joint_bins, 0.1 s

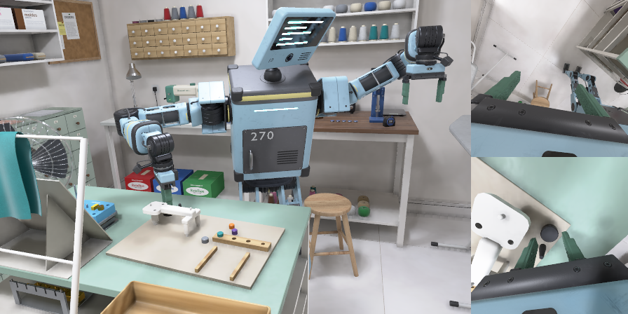R joints 82 86 -68 122 85 -85 106, 363 -425 936, 0 0 -100, -94 -34 0, 49. L joints 39 113 9 107 120 -108 20, 315 485 1226, 0 0 -100, 0 -100 0, 110. Torso joints 451. Base. Camera 1521 -241 1460, -95 5 -31, 7 100 -5

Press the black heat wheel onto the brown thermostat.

128 128 128 128 128 128 128 113 128 128 128 128 128 128 128 255 128 128 128 128
